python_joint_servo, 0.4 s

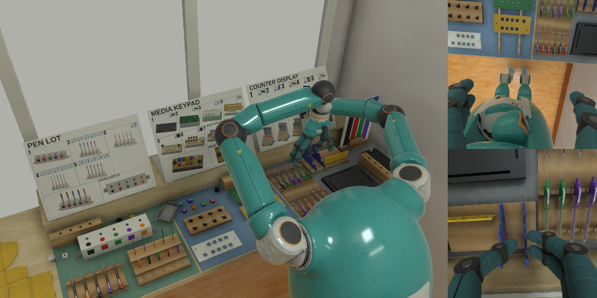R joints 97 60 -95 65 -75 73 115, 593 -331 100, 0 -1 -100, 3 100 -1, 13, tips 0 -15 145, 12 15 146, -12 15 146. L joints 127 32 -59 99 -61 103 13, 299 -57 392, 0 0 -100, 0 -100 0, 126, tips 0 75 145, 12 -74 147, -12 -74 147. Torso joints 461. Base. Camera -497 682 1259, 69 -36 -63, -46 -89 0
right.servo_j([1.699, 1.044, -1.654, 1.137, -1.315, 1.281, 2.008])
right.gripper.move(0.013)
right.move_thumb(0.000, -0.015, 0.145)
right.move_index(0.012, 0.015, 0.146)
right.move_middle(-0.012, 0.015, 0.146)
left.servo_j([2.210, 0.555, -1.024, 1.731, -1.070, 1.803, 0.220])
left.gripper.move(0.126)
left.move_thumb(0.000, 0.075, 0.145)
left.move_index(0.012, -0.074, 0.147)
left.move_middle(-0.012, -0.074, 0.147)
torso.move(0.461)
base.move(0.000, 0.000, 0.000)

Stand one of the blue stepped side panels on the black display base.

right.servo_j([1.675, 1.021, -1.655, 1.117, -1.321, 1.259, 1.998])
right.move_thumb(0.000, -0.016, 0.145)
